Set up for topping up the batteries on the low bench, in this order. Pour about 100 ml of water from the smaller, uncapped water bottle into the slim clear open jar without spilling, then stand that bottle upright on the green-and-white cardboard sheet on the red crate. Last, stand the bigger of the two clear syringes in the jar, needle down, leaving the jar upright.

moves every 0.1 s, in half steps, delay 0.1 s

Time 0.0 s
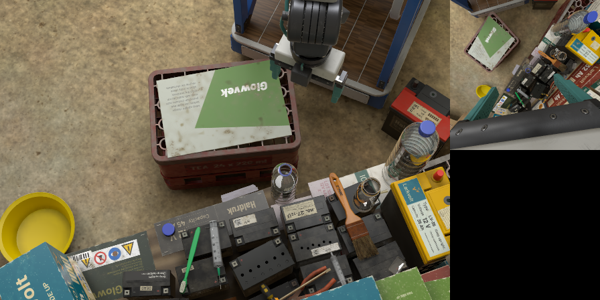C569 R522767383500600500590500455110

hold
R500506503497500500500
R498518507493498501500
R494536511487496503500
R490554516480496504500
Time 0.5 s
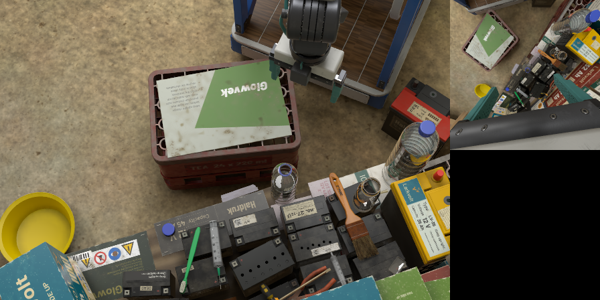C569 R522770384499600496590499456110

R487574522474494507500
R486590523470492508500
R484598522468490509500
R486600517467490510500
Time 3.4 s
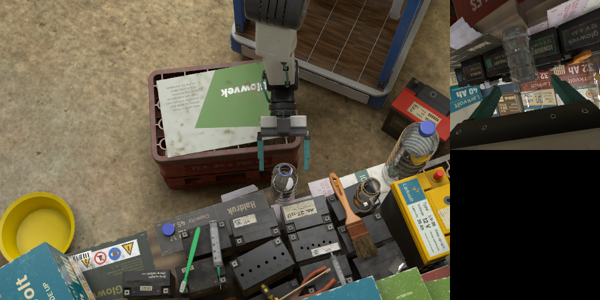C569 R514864372499531405600500498098

R499514456
R499510472
R498504483
R501500492
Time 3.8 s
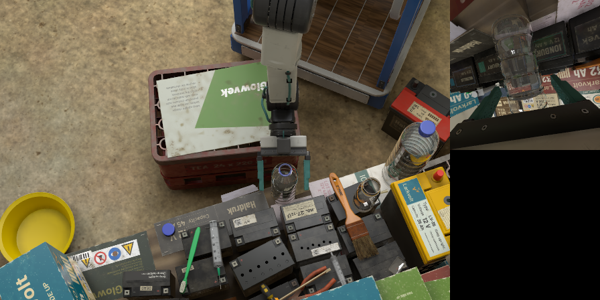C569 R514867362499531405600500498098

hold
R500500500
R500500500500500500460
R500500500500500500460
R500500500500500500460
hold
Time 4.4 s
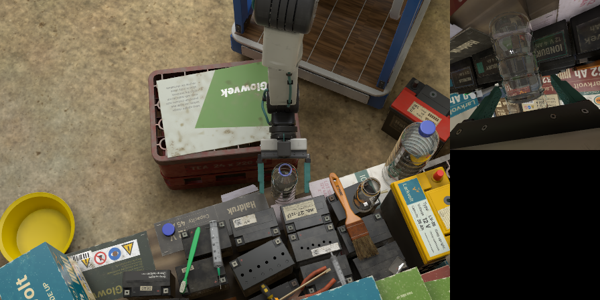C569 R514867360499531405600500498098

hold
R500498500500500500460
R500498500500500500490
R500498500500500500490
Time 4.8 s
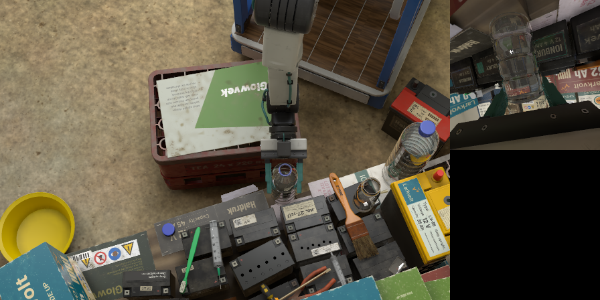C569 R514867360499531405600500498061

R500498500500500500490
hold
R500498500500500500490
R500492500500500500490
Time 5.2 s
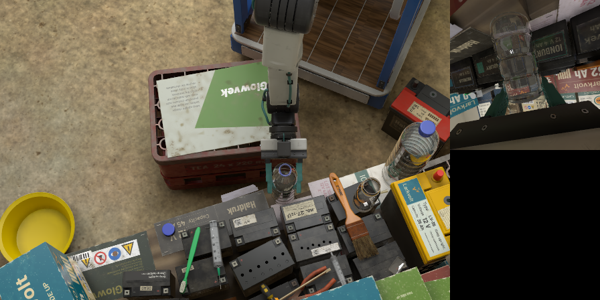C569 R514867360499531405600500498059

R498480501500500500490
R498456501
R500432500
R502414499
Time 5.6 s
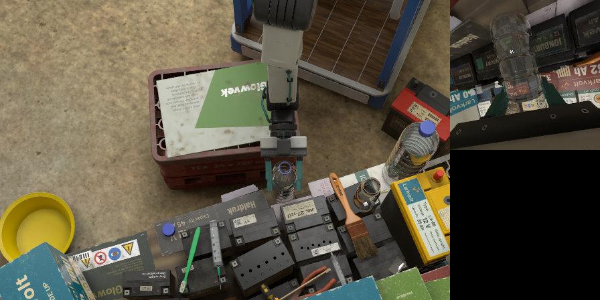C569 R514863361499531405600500498059

R502404499
R500402500
R500410500
R499432498
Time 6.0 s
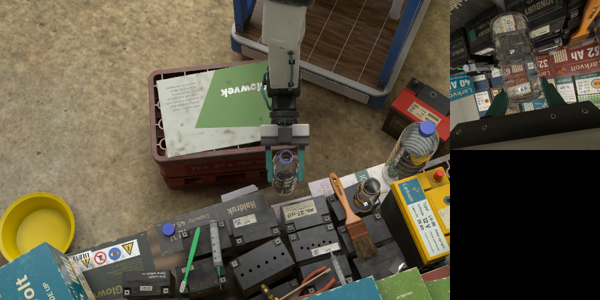C569 R514843361499532405600500498059

R499456498
R500478500
hold
hold
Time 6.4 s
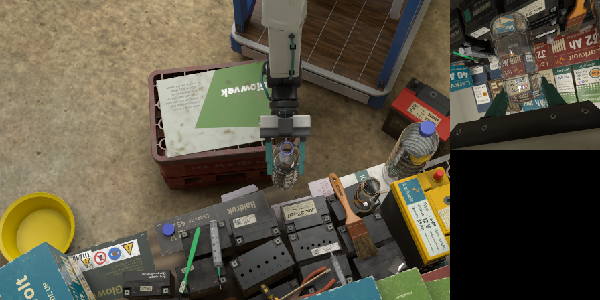C569 R514832361499531405600500498059

R500498497498500504500
R502498493499500508500
R505496488500500516500
R507494483500500524500
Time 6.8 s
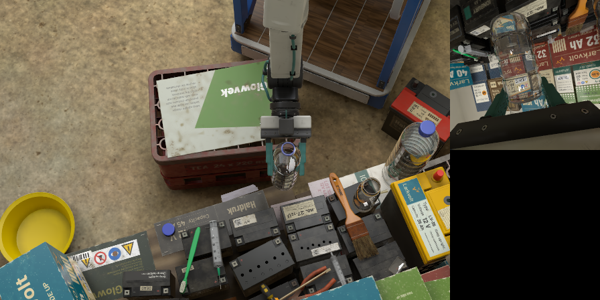C569 R514832360498531405600503498059

R509494479499500530500
R510494478502500533500
R510494475502502536500
R510492475500502534500
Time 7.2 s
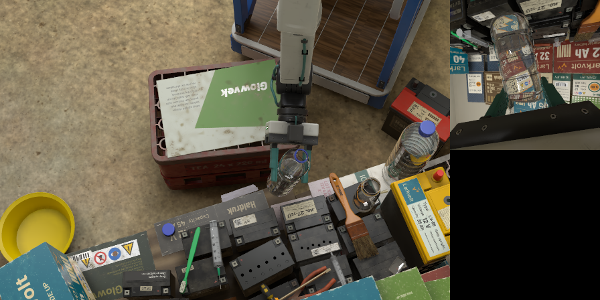C569 R516832355491530405597524499059

R512496477500500534500
R513498481500500534500
R515502487500500534500
R518506493500500537500
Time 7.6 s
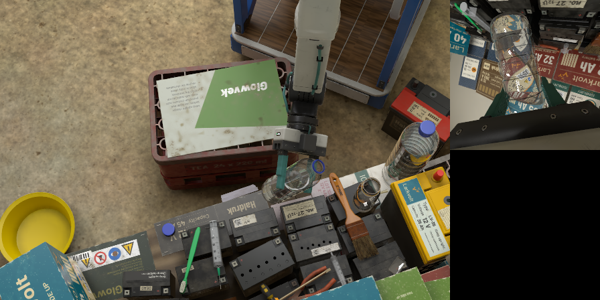C569 R519831350483527405587549499059

R523512496500500537500
R524514497500500537500
R524514500500500537500
R523512502502500536500
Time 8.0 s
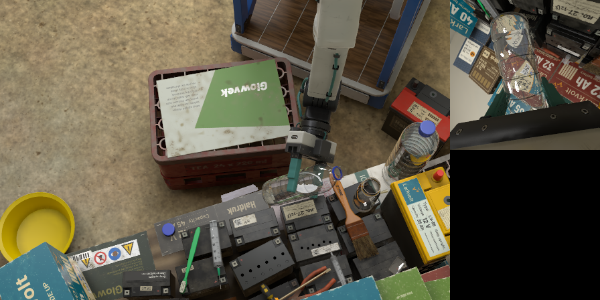C569 R523833349476522405570572499059

R520512501500500534500
R518512500499500533500
R514510498501500531500
R511506501501500528500
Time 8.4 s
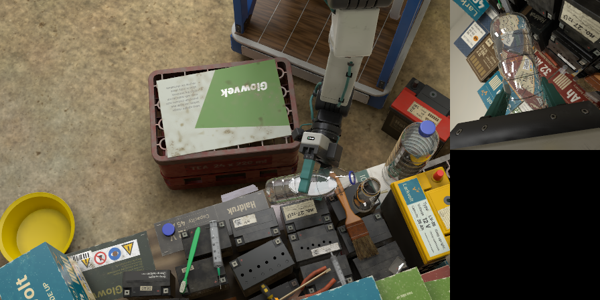C569 R528837349471515405549587499059

R507504502500500527500
R506502500500500524500
R503498500500500521500
R502496499500500516500
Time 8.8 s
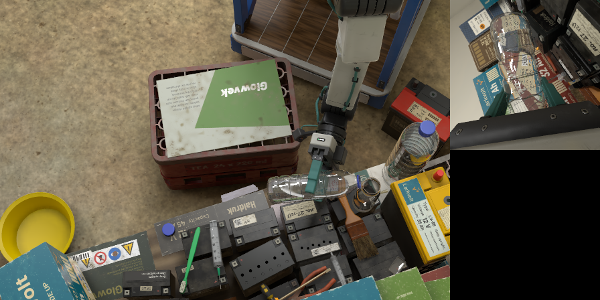C569 R529838349469509405530595500059

R502496499499500511500
hold
R501498502500500503500
hold
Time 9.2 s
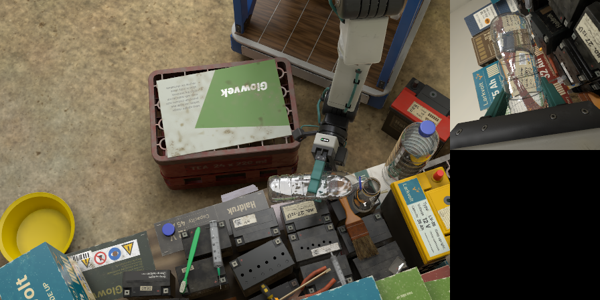C569 R530838349468506405521598499059

hold
hold
hold
hold
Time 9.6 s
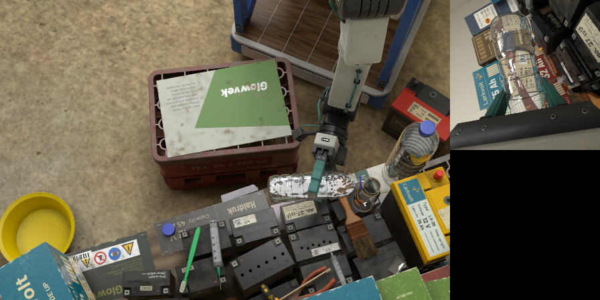C569 R530837349468506405521598499059

hold
hold
hold
hold
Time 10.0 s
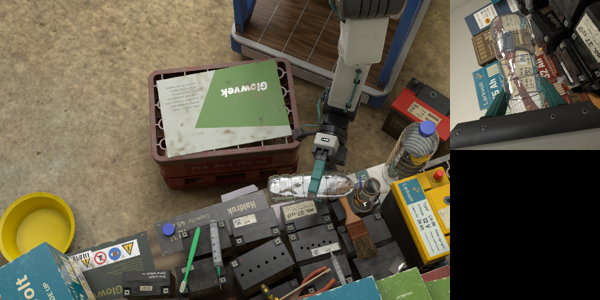C569 R530837349468506405521598499059

hold
hold
R500492500501500507500
R497486500501500513500
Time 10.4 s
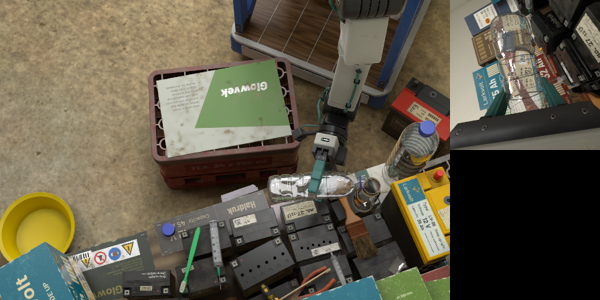C569 R530837349468506405521598499059

R497482500500500516500
R500482500499500517500
R502482499500500516500
R500486500501500513500
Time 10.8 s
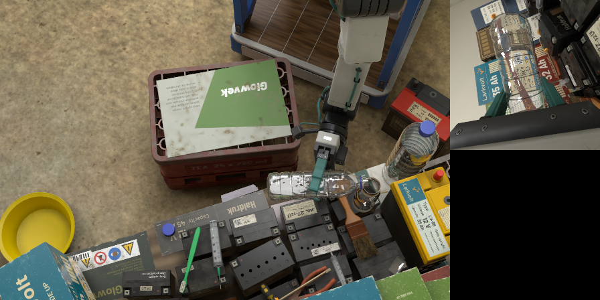C569 R530834349468503405510599500059

R500490500
R500496500500500503500
hold
hold
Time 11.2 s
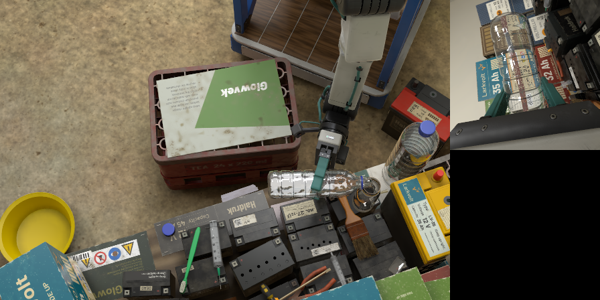C569 R530832349468502405504600500059

R501498502498500501500
hold
R500498500
R498496501501500502500
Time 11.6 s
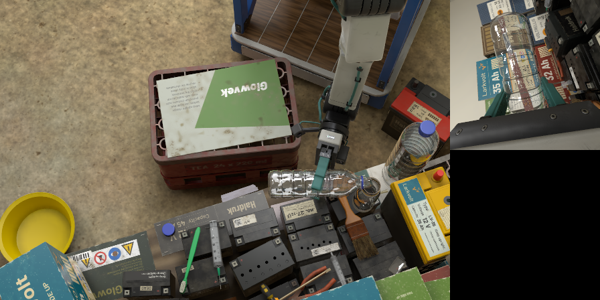C569 R530832349468501405504600500059

hold
R500498500
R500498500498500501500
hold
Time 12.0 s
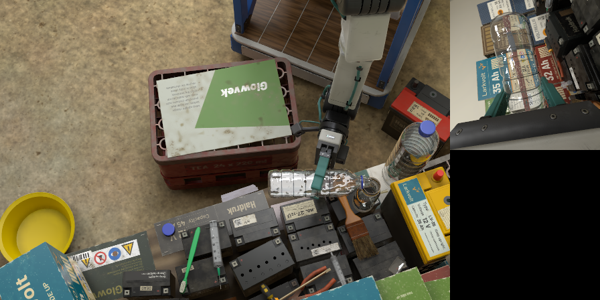C569 R530832349468501405503600500059

R500498500
R500498500501500502500
hold
R500498500500500503500
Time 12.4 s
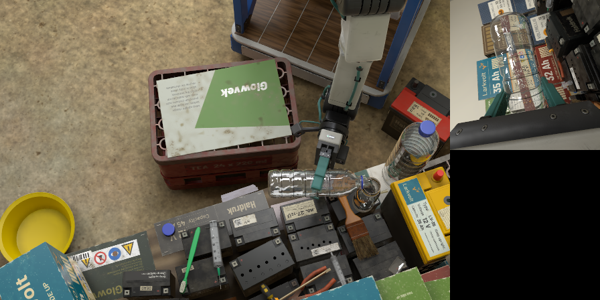C569 R530832349468501405502600500059

hold
R500498500
R500496500
hold
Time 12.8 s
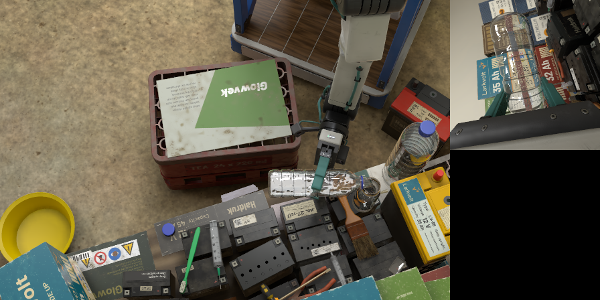C569 R530832349468500405501600500059

hold
R500498500500500503500
hold
hold
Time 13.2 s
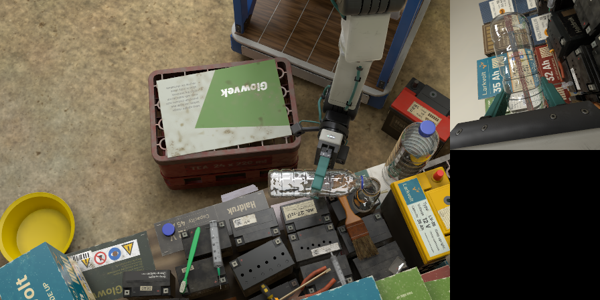C569 R530831349468500405501600500059

hold
R501496502
hold
hold
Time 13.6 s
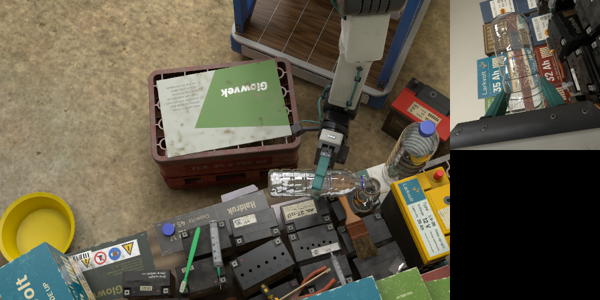C569 R530831349468500405500600500059

R500498500500500503500
hold
hold
R500498500
